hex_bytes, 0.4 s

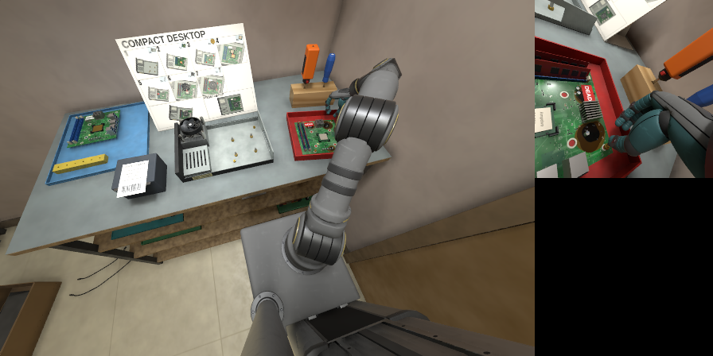R 257 479 578, 0 100 -2, -66 2 75, 17, tips 13 26 104, 18 53 105, 4 58 106. Base. Camera 534, 0 86 50, 100 0 0

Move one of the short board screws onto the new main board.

79E7CC8027E97DD69DCBC7FF7FC7FE8008077FE8007E8801800800800
